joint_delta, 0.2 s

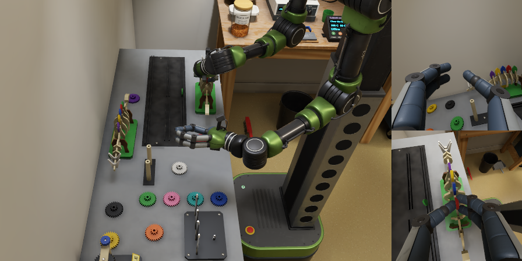R joints -37 -3 98 -49 -89 -153, 407 -148 1012, -16 -60 -78, -98 15 9, 0, tips 0 -8 144, 12 8 146, -12 9 146. L joints 31 -17 100 85 -71 -25, 525 280 1128, 99 -5 12, -1 -94 -34, 22, tips 0 20 145, 12 -19 147, -12 -19 147. Torso joints 830. Base. Camera 546 1059 1945, -6 -69 -72, -100 4 5

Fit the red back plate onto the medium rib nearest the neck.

R501500499502501500500t500504498i500496499m500496498 L500500500500500501499t500500500i500500500m500500500 B500500500
